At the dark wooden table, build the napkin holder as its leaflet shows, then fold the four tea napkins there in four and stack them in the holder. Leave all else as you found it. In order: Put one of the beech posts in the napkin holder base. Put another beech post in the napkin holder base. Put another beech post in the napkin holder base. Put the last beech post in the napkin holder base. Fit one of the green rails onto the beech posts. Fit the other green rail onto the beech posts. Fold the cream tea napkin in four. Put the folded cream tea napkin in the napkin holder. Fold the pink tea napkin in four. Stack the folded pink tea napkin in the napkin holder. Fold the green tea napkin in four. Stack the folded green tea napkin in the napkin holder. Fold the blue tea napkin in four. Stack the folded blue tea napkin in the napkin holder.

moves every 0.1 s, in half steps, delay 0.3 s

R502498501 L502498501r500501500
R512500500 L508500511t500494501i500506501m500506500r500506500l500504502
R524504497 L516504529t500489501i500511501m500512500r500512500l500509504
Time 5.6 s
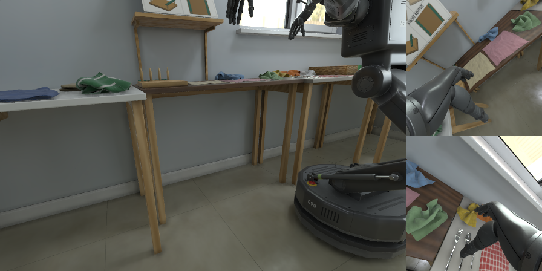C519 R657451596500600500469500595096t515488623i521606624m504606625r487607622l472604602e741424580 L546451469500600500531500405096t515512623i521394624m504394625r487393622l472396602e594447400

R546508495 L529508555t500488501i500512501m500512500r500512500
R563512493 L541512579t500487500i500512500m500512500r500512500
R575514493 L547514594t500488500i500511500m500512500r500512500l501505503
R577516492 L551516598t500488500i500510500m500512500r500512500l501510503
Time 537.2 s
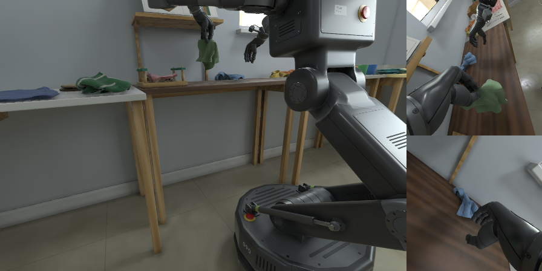C519 R577487572492598516460482590037t515521624i521573625m504573625r487574622l473575610e665418527 L511463530500600500435500424000t516460624i521446626m504447626r487453622l473451610e470435443

L464492487506480497500
L451492482509476496500
L445492479509472496500e480500448
L445494479509472496500
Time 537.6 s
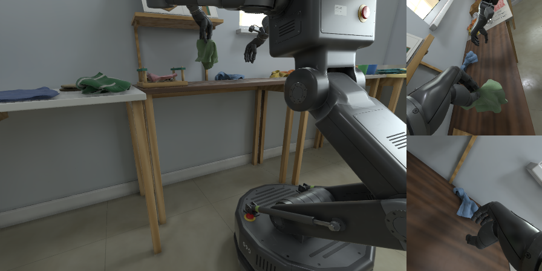C519 R577487572492598516460482590037t515521624i521573625m504573625r487574622l473575610e665418527 L509463529500600501438501421000t516460624i521446626m504447626r487453622l473451610e469436441

L447492480509472496500
L446492482508472498500
L446492482508470498500
L446490482509472496500
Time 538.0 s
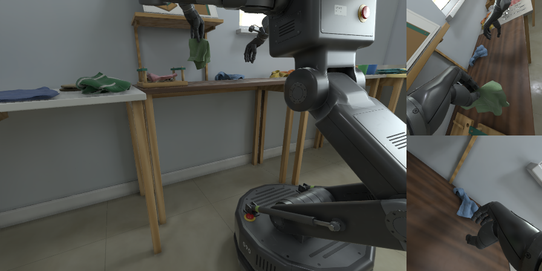C519 R577486572492598516460482590037t515521624i521573625m504573625r487574622l473575610e665418527 L498461526502600507453508412000t516460624i521446626m504447626r487453622l473451610e466436431

L447490480511472497500
L447492480511472497500
L448494483508472498500
L447496485509472496500
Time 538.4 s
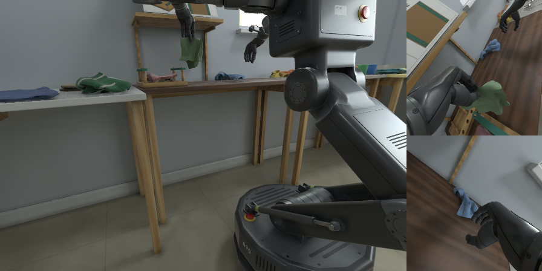C519 R577486572492598516460482590037t515521624i521573625m504573625r487574622l473575610e665418527 L488460523503599514471514405000t516460624i521446626m504447626r487453622l473451610e463438422

L449496488512472500500
L448498487515472501500
L448500490516474504500e498506462
L448502490514474503500e499504468
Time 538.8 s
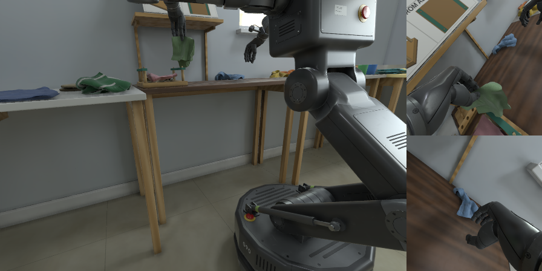C519 R577486572492598516460482590037t515521624i521573625m504573625r487574622l473575610e665418527 L477460520502598520489520403000t516460624i521446626m504447626r487453622l473451610e462440414

L449502493514474503500e499506468
L449502493517474502500
L449504493517474502500
L448502495516476504500
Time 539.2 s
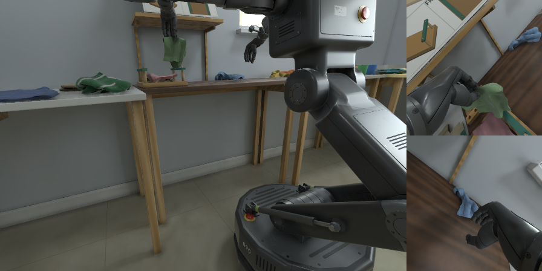C519 R577487572492598516460482590037t515521624i521573625m504573625r487574622l473575610e665418527 L467460519496595529506530405000t516460624i521446626m504447626r487453622l473451610e461441407

L450502496516474504500
L453504495514474503500
L459504496515474501500
L463506500516476504500
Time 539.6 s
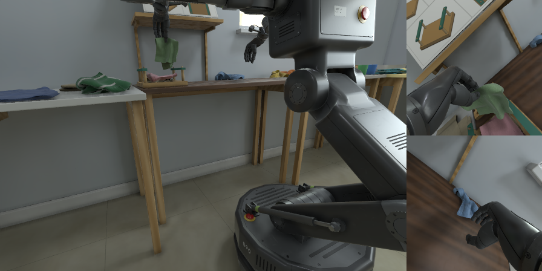C519 R577486572492598516460482590037t515521624i521573625m504573625r487574622l473575610e665418527 L456461518488592538520540411000t516460624i521446626m504447626r487453622l473451610e462443402

L464514512518482505500
L462524523517492507500
L469528528517498507500
L480524523512500507500
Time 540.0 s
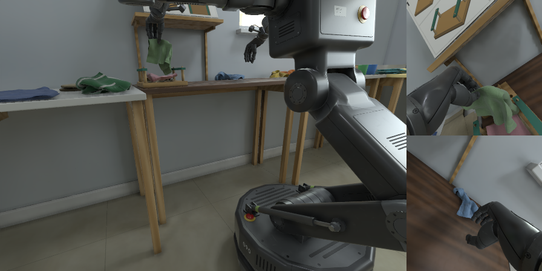C519 R577486572492598516460482590037t515521624i521573625m504573625r487574622l473575610e665418527 L448462518480587545534549420000t516460624i521446626m504447626r487453622l473451610e462445399

L494512515
L500500504504500502500
hold
L503496499
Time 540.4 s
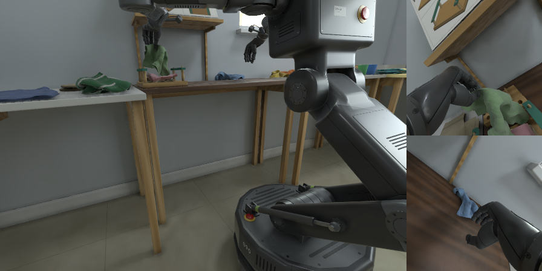C519 R577487572492598516460482590037t515521624i521573625m504573625r487574622l473575610e665418527 L442467523476582552533558425000t516460624i521446626m504447626r487453622l473451610e461448401

hold
hold
hold
hold
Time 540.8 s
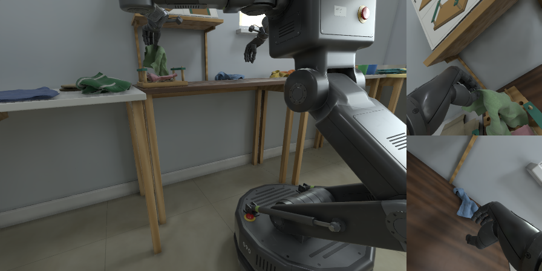C519 R577486572492598516460482590037t515521624i521573625m504573625r487574622l473575610e665418527 L442467524475581553533559426000t516460624i521446626m504447626r487453622l473451610e461448401

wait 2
L507484492
L510470485
L512452477
L514440474499500497500
L513430475
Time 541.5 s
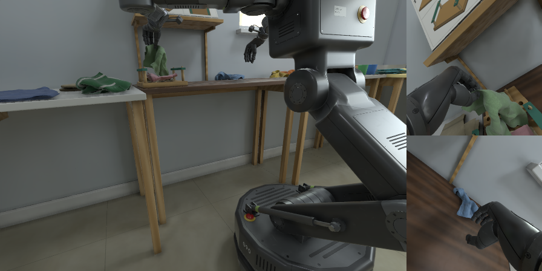C519 R577487572492598516460482590037t515521624i521573625m504573625r487574622l473575610e665418527 L442466523475581553533559426000t516460624i521446626m504447626r487453622l473451610e461448401

L514426478495500497500e501476498
L516430479492502498500e501476498
L520430477490506497500
L525436470490508497500
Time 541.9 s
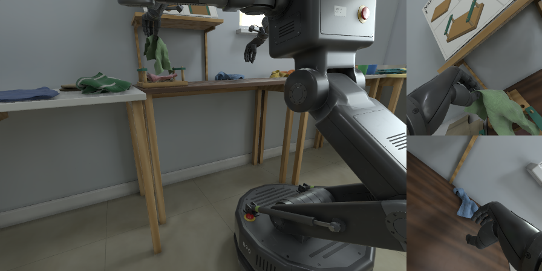C519 R577486572492598516460482590037t515521624i521573625m504573625r487574622l473575610e665418527 L444455519476582553534558426000t516460624i521446626m504447626r487453622l473451610e462446398

L529436468489510496500
L534440471489510496500
L538448475489512496500
L545466488488518498500
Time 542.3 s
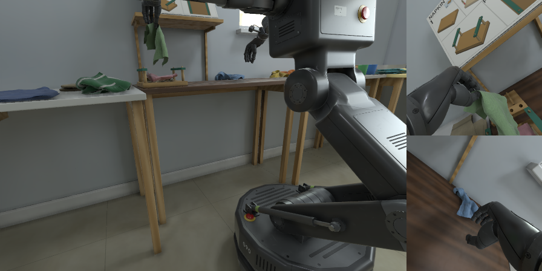C519 R577487572492598516460482590037t515521624i521573625m504573625r487574622l473575610e665418527 L448443514480585548532552421000t516460624i521446626m504447626r487453622l473451610e462442397

L551482498485524499500
L555492507485528499500
L559494509485528499500
L562496511487528500500
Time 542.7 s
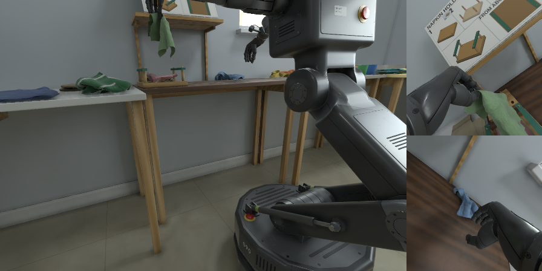C519 R577486572492598516460482590037t515521624i521573625m504573625r487574622l473575610e665418527 L455435510486589543525545414000t516460624i521446626m504447626r487453622l473451610e462439398

L562496511487528500500e503480531
L560498510487528500500
L560496510485528499500
L562496511484528500500
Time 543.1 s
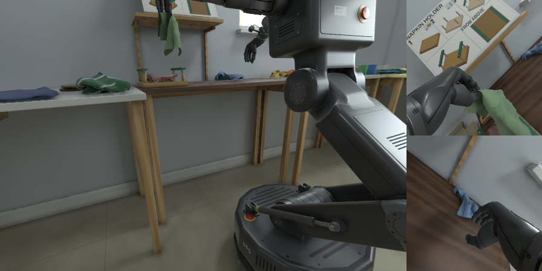C519 R577487572492598516460482590037t515521624i521573625m504573625r487574622l473575610e665418527 L467435512494593536509536407000t516460624i521446626m504447626r487453622l473451610e462437404

L562496511484526500500
L562496511487528500500
L562498511487528500500
L559502509488528500500
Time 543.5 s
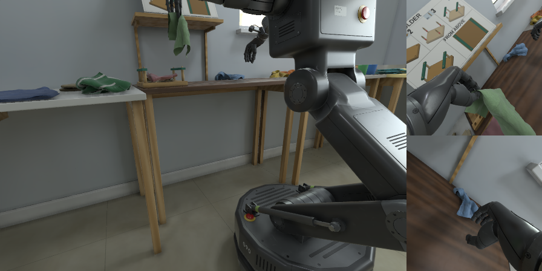C519 R577486572492598516460482590037t515521624i521573625m504573625r487574622l473575610e665418527 L478435514500596527492527404000t516460624i521445626m504447626r487453622l473451610e463434410

L556506510488528500500
L552512510490528501500
L551518512493530505500e509494534
L547522510494530506500
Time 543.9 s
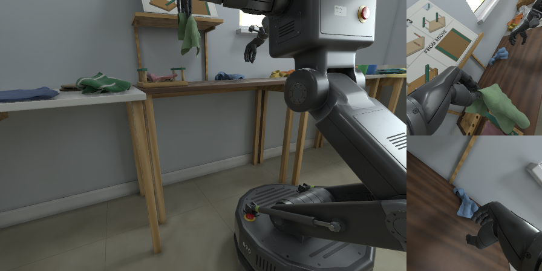C519 R577487572492598516460482590037t515521624i521573625m504573625r487574622l473575610e665418527 L489436516504598518474519405000t516460624i521445626m504447626r487453622l473451610e464431418

L547522510495530504500
L548522508494530503500
L547522510494530503500
L547522510493530505500
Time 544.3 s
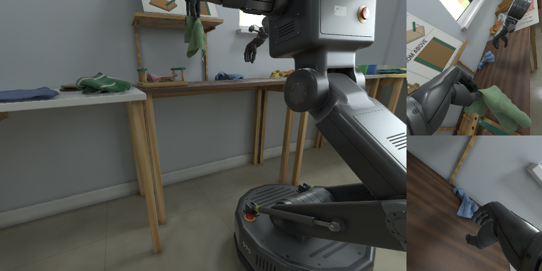C519 R577487572492598516460482590037t515521624i521573625m504573625r487574622l473575610e665418527 L498439518504599512456513411000t516460624i521445626m504447626r487453622l473451610e465430425

L547522510494530503500
L548522508495530504500
L548520508495530504500
L547522510494530506500e519498545
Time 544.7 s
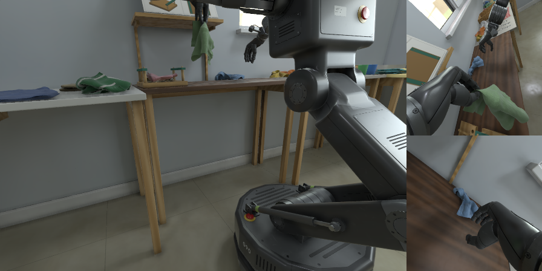C519 R577486572492598516460482590037t515521624i521573625m504573625r487574622l473575610e665418527 L507444520504600507439507421000t515460624i521445626m504447626r487453622l473451610e467431432

L545520509493530505500e520498543
L539518508494524503500e518498537
L529514505496518503500
L517506502499510502500
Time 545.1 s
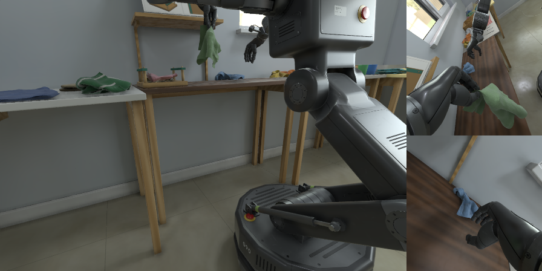C519 R577486572492598516460482590037t515521624i521573625m504573625r487574622l473575610e666418527 L515449522501600503424503435000t515460624i521445626m504447626r487453622l473451610e469432440

hold
hold
hold
hold
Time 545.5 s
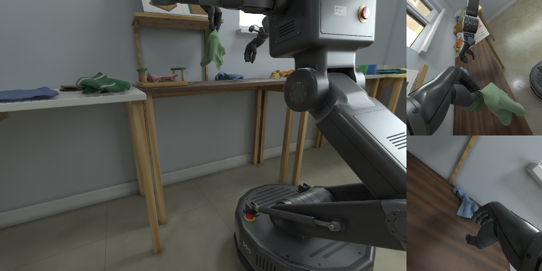C519 R577487572492598516460482590037t515521624i521573625m504573625r487574622l473575610e665418527 L520451523500600500417500443000t515460624i521445626m504447626r487453622l473451610e472432445

R501498498
hold
L499500497
hold
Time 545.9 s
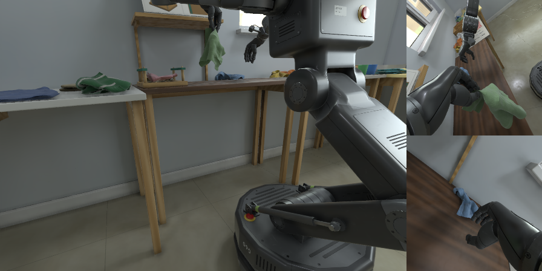C519 R577487572492598516460482590037t515521624i521573625m504573625r487574622l473575610e665418527 L520451523500600500418500443000t515460624i521445626m504447626r487453622l473451610e472432445

hold
hold
hold
hold
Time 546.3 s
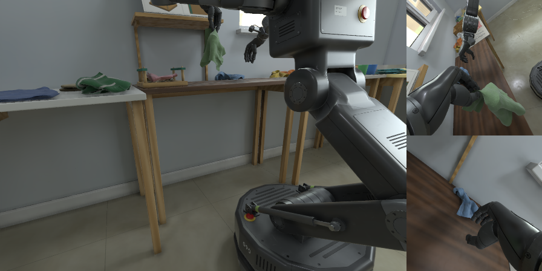C519 R577487572492598516460482590037t515521624i521573625m504573625r487574622l473575610e665418527 L520451523500600500418500443000t515460624i521445626m504447626r487453622l473451610e472432445

hold
hold
hold
hold
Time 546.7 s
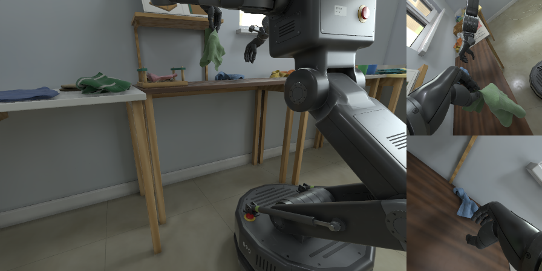C519 R577487572492598516460482590037t515521624i521573625m504573625r487574622l473575610e665418527 L520451523500600500418500443000t515460624i521445626m504447626r487453622l473451610e472432445

hold
hold
hold
hold
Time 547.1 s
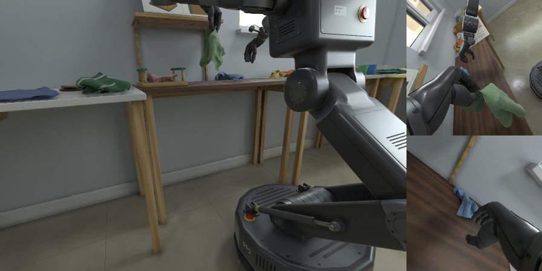C519 R577487572492598516460482590037t515521624i521573625m504573625r487574622l473575610e665418527 L520451523500600500418500443000t515460624i521445626m504447626r487453622l473451610e472432445

hold
hold
hold
L506498489500502500500
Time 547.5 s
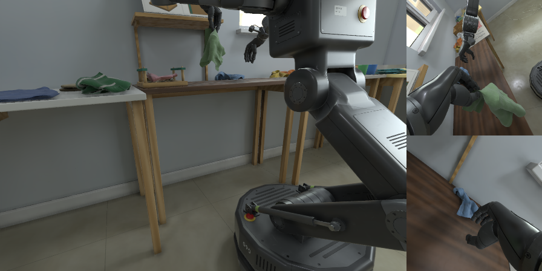C519 R577487572492598516460482590037t515521624i521573625m504573625r487574622l473575610e665418527 L520451523500600500418500443000t515460624i521445626m504447626r487453622l473451610e472432445

L511500479500504500500
L522504464500506500500
L528506456500508500500
L531508451500508500500
L531508451500508500500
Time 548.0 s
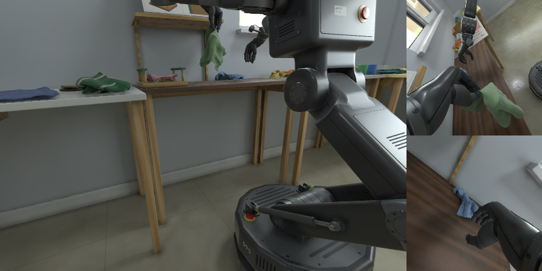C519 R577487572492598516460482590037t515521624i521573625m504573625r487574622l473575610e665418527 L521452521500600500417500445000t515460624i521445626m504447626r487453622l473451610e472432444

L531512451500510500500
L529516452498510499500e489506478
L527524455498508499500
L524528456500506500500
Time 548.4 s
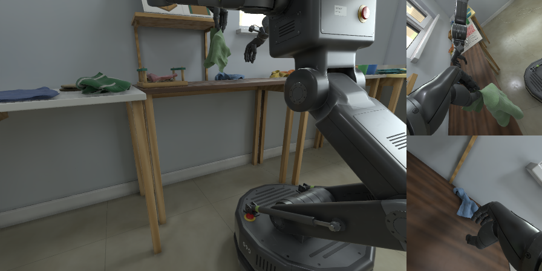C519 R577487572492598516460482590037t515521624i521573625m504573625r487574622l473575610e665418527 L527454512500600500414500449000t515460624i521445626m504447626r487453622l473451610e469434441

L525532459500508500500
L522534460
L521540466498506499500
L515544472500504500500
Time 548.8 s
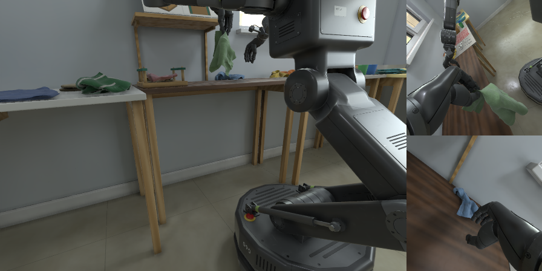C519 R577487572492598516460482590037t515521624i521573625m504573625r487574622l473575610e665418527 L532458504500600500411500454000t515460624i521445626m504447626r487453622l473451610e467435436

L510550482500504500500
L505554491e493522487
L503554495e496518491
L502554496
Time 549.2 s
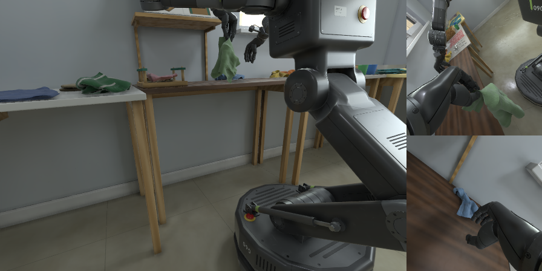C519 R577487572492598516460482590037t515521624i521573625m504573625r487574622l473575610e666418527 L535466498500600500410500457000t515460624i521445626m504447626r487453622l473451610e466439433

L501554498
L499554502
L496548516
L491538529
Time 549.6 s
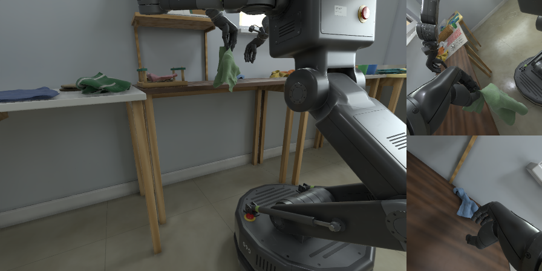C519 R577487572492598516460482590037t515521624i521573625m504573625r487574622l473575610e665418527 L536477497500600500410500457000t515460624i521445626m504447626r487453622l473451610e465443431

L486528542
L484520546
L484514550
L483510552e512502532
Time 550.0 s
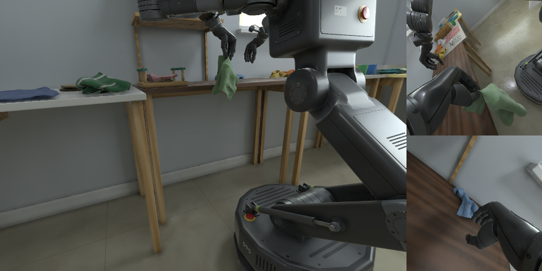C519 R577487572492598516460482590037t515521624i521573625m504573625r487574622l473575610e665418527 L534486501500600500410500457000t515460624i521445626m504447626r487453622l473451610e465447432

L481506551e514498533
L481502551
L481500551
L480500553
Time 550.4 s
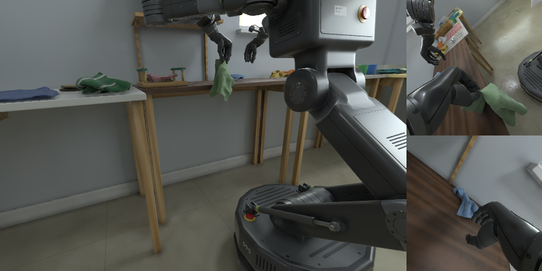C519 R577486572492598516460482590037t515521624i521573625m504573625r487574622l473575610e665418527 L531489511500600500409500457000t515460624i521445626m504447626r487453622l473451610e467450438

L481500551
L481498551
L479498550
L479498550
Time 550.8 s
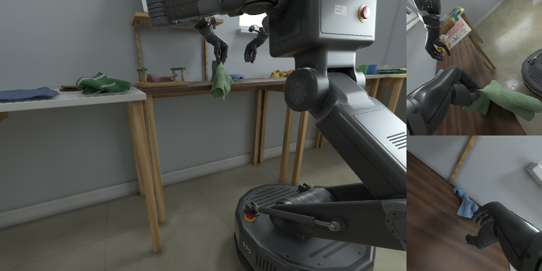C519 R577487572492598516460482590037t515521624i521573625m504573625r487574622l473575610e665418527 L527490521500600500410500457000t515460624i521445626m504447626r487453622l473451610e470450444

L479500550e523496538
L481500551
L480498553
L481498551
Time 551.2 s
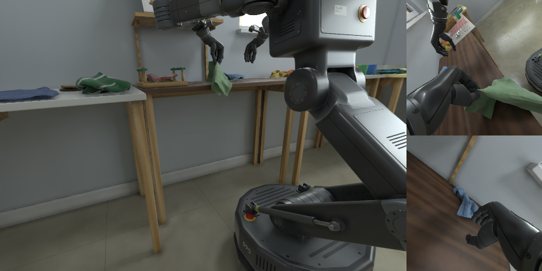C519 R577487572492598516460482590037t515521624i521573625m504573625r487574622l473575610e665418527 L523490531500600500410500457000t515460624i521445626m504447626r487453622l473451610e473451451

L481500551
L481500551
L481500551
L479498550
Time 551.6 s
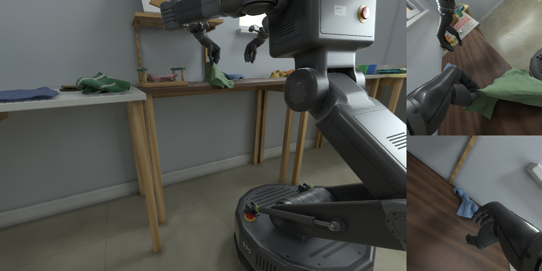C519 R577487572492598516460482590037t515521624i521573625m504573625r487574622l473575610e665418527 L519490541500600500410500457000t515460624i521445626m504447626r487453622l473451610e478450458

L484498542
L488498530
L494498515
hold
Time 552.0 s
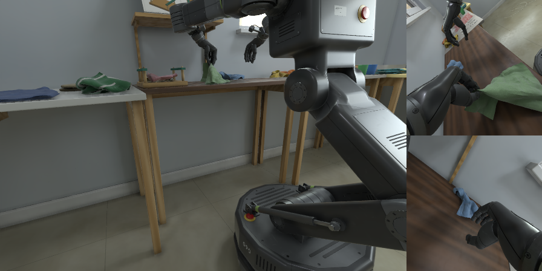C519 R577487572492598516460482590037t515521624i521573625m504573625r487574622l473575610e666418527 L515491551500600500410500457000t515460624i521445626m504447626r487453622l473451610e486450467

hold
hold
hold
hold
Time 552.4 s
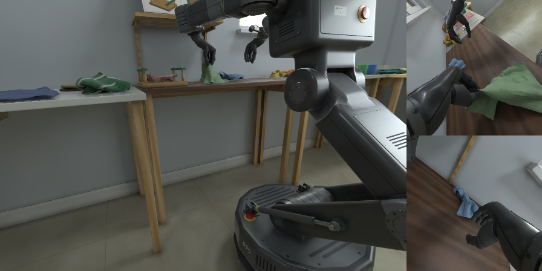C519 R577487572492598516460482590037t515521624i521573625m504573625r487574622l473575610e666418527 L514491554500600500409500458000t515460624i521445626m504447626r487453622l473451610e490450471

hold
hold
hold
L497504496
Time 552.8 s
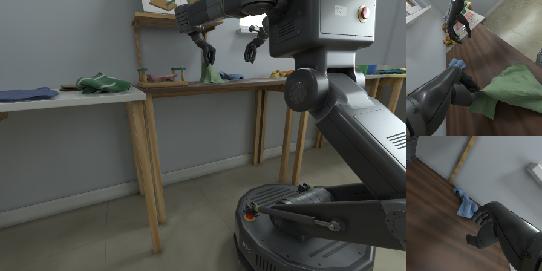C519 R577487572492598516460482590037t515521624i521573625m504573625r487574622l473575610e666418527 L514491554500600500410500457000t515460624i521445626m504447626r487453622l473451610e490450471

L493510496
L485518494
L478518495
L471516491e494502494
L468512492
L466510491
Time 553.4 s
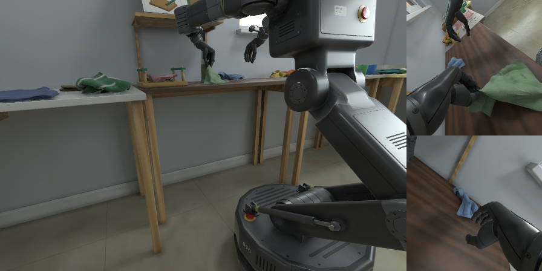C519 R577487572492598516460482590037t515521624i521573625m504573625r487574622l473575610e666418527 L512493554500600500410500457000t515460624i521445626m504447626r487453622l473451610e490451470

L467508489
L472508489
L480506491
L489502494
